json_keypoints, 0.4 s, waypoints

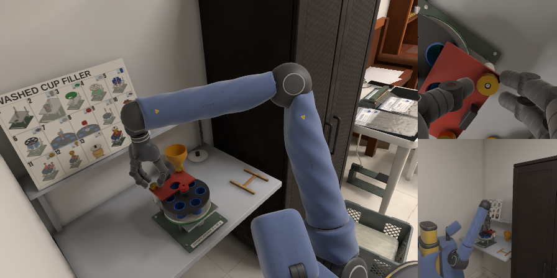R 639 59 183, 0 -1 -100, 79 62 -1, 30, tips 0 -28 177, 15 24 178, -15 25 178. Base. Camera -143 290 838, 71 -45 -54, -58 -81 -10
{"arm": {"points": [639.4, 59.5, 303.0, 619.4, 43.3, 183.2, 658.8, 74.2, 182.9], "thumb": [0.0, -28.0, 177.2], "index": [15.2, 24.1, 177.9], "middle": [-15.2, 25.2, 178.3]}, "base": [0.0, 0.0, 0.000]}

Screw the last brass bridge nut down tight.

{"arm": {"points": [640.1, 57.5, 302.4, 639.3, 30.5, 182.6, 640.8, 83.0, 182.2], "thumb": [0.0, -28.5, 177.1], "index": [15.2, 26.7, 177.8], "middle": [-15.2, 26.1, 178.3]}}
